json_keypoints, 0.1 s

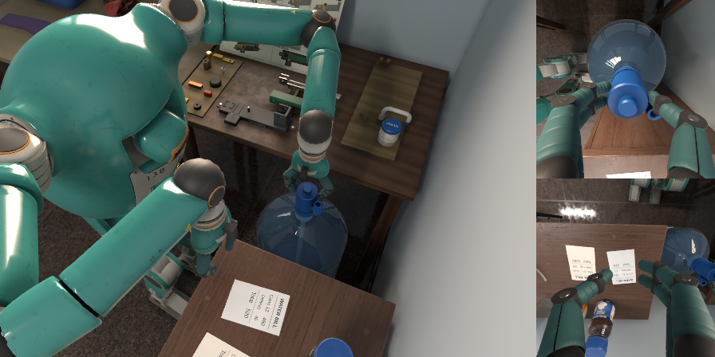R 385 -153 272, 0 0 -100, -16 99 0, 35, tips 0 -27 145, 12 25 147, -12 25 147. L 435 159 115, 0 0 -100, 100 0 0, 52, tips 0 38 146, 12 -28 147, -12 -33 147. Base. Camera 620 -383 963, -28 51 -82, 88 48 0
{"right": {"points": [385.1, -153.1, 392.2, 389.7, -179.9, 272.2, 381.1, -125.7, 272.3], "thumb": [0.0, -26.8, 144.9], "index": [11.5, 25.4, 146.7], "middle": [-11.5, 25.1, 146.7]}, "left": {"points": [434.8, 159.1, 235.5, 470.7, 158.4, 115.5, 399.2, 158.7, 115.4], "thumb": [0.0, 38.2, 145.8], "index": [11.5, -27.7, 146.9], "middle": [-11.5, -33.1, 146.6]}, "base": [0.0, 0.0, 0.000]}

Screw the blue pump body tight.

{"right": {"points": [385.1, -153.2, 392.2, 389.7, -180.0, 272.2, 381.0, -125.7, 272.3], "thumb": [0.0, -26.9, 144.9], "index": [11.5, 25.8, 146.6], "middle": [-11.5, 25.6, 146.7]}, "left": {"points": [435.4, 158.7, 234.5, 460.0, 149.1, 114.6, 410.6, 167.2, 114.5], "thumb": [0.0, 20.0, 141.7], "index": [11.5, -16.2, 143.4], "middle": [-11.5, -19.9, 144.0]}, "base": [-0.1, -0.2, 0.000]}
